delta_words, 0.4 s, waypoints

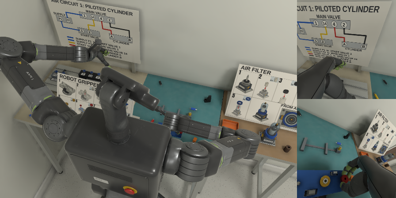R 164 1074 681, -1 100 1, 75 1 66, 17, tips 15 30 124, 24 61 125, 5 62 125, -10 43 56, -22 42 51. L -212 888 996, 57 81 13, 22 0 -98, 96, tips 15 12 123, 21 -106 124, 4 -106 125, -13 -107 122, -28 -104 102. Base. Camera 1159, 0 77 64, 100 0 0

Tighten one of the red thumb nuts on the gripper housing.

R up 1 away 1 cw 15 close 15t503515496i499493498m501495498r499500500l500500500 L right 0 tipaway 0 B500500500
